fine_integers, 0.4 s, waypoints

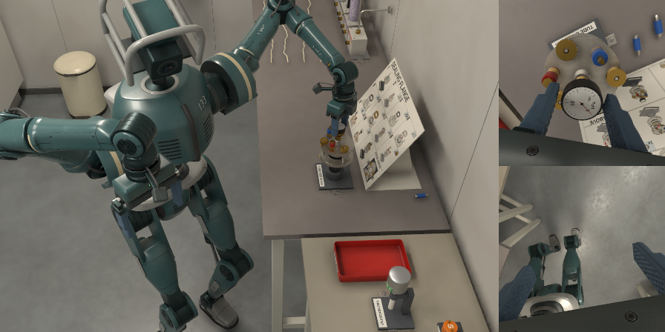R 388 -278 543, 0 0 -100, 0 -100 0, 110. L 244 507 226, 1 0 -100, -16 99 0, 51. Base. Camera 1047 -600 1337, -54 48 -69, 68 73 -3
38793,-27806,54333,-31415,3,1,11000,24448,50698,22642,-2487,31244,-60,5057,0,0,0

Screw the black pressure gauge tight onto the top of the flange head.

38790,-27825,54332,-31415,4,-2,11000,24369,50800,22696,-8719,30143,10,5057,-2,-3,0
